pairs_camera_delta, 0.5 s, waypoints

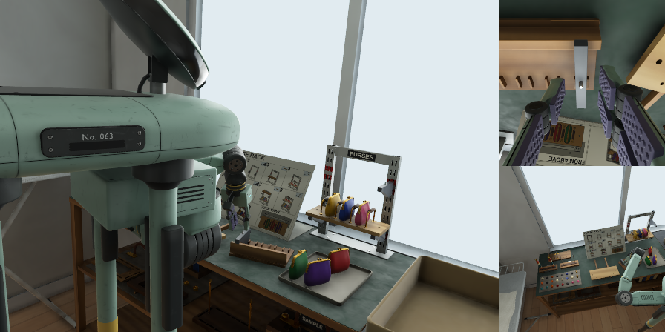R -31 189 1245, 6 85 53, -94 -14 33, 34. Base. Camera 1354, 6 -97 -23

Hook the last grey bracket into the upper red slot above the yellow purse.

position x=+10 y=+39 z=+44 | base forward=+0 left=+0 turn_left=+0.0
